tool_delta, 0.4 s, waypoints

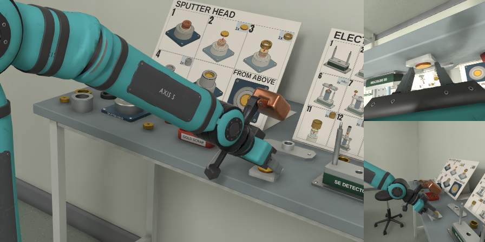R 215 574 1201, 56 63 54, -69 0 72, 52. Camera 600, 2 37 93, 100 -5 0

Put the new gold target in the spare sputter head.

R499499499500500500448
